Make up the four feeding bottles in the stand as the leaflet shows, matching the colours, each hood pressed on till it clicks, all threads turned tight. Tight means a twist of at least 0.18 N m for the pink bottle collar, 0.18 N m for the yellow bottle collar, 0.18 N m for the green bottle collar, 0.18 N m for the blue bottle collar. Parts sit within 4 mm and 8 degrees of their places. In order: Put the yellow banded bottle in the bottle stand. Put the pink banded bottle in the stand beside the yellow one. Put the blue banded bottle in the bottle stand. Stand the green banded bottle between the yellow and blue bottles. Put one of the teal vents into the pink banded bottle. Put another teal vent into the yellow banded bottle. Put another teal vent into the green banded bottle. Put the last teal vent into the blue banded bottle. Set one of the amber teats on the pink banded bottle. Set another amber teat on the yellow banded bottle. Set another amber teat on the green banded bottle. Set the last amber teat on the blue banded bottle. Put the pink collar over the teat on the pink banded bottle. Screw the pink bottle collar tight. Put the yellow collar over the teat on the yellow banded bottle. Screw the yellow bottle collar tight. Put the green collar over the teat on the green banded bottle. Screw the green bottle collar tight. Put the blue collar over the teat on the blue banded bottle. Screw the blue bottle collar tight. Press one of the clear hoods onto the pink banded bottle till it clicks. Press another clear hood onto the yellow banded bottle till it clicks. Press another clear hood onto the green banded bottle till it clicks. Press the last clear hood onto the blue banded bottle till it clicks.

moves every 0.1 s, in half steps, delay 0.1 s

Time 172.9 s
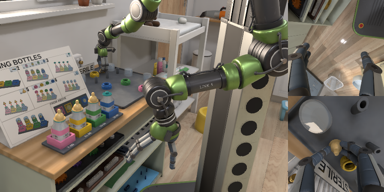C525 R442641653500600500551500414021t500479645i512518646m488518646e504549578 L511639427470595495594530516126t500575645i512426647m488426647e592554440

R520436398
R524448384
R524462378
R523468376
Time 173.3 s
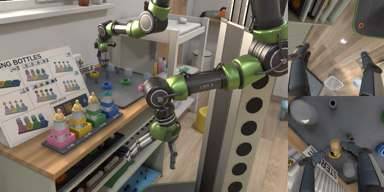C525 R445631636500600501551501414021t500479645i512518646m488518646e517558561 L511639427470595495594530516126t500575645i512426647m488426647e592554440

R523472374
R525472373
R523472374
R523472374
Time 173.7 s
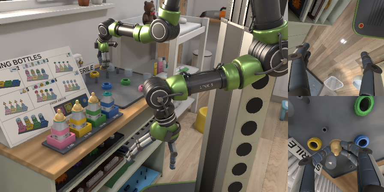C525 R449626615500600501551501414021t500479645i512518646m488518646e529561548 L511639427470595495594530516126t500575645i512426647m488426647e592554440

R523472376
R523472376
R523472376
R523472376
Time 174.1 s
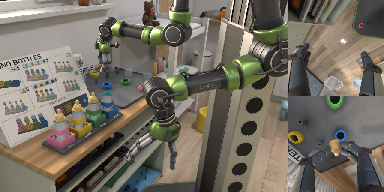C525 R453621593500600501551501414021t500479645i512518646m488518646e542562541 L511639427470595495594530516126t500575645i512426647m488426647e592554440

R523472376
R521472376
R521474376
R521474376
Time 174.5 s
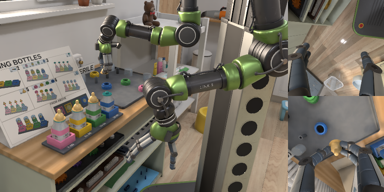C525 R456616572499600501551501414021t500479645i512518646m488518646e551560541 L511639427470595495594530516126t500575645i512426647m488426647e592554440

R523474376
R521472374498498498500
R521472374
R521472374
